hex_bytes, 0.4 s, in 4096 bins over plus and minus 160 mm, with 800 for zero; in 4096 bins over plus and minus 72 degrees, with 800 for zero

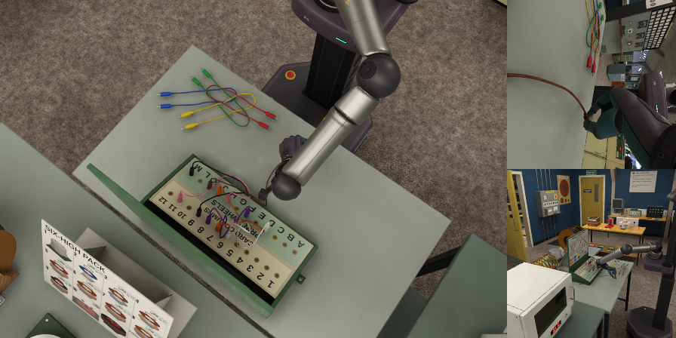R 139 1329 504, 59 76 28, -43 0 90, 0, tips 15 36 125, 16 58 126, 7 44 64, -10 41 57, -22 41 51. Base. Camera 2192, -1 95 32, 100 1 0

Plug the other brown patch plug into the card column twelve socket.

8AB9BE37F74C9C967FFF680180D7FF80080080080180E8007F48117FB7FC80080F800800800
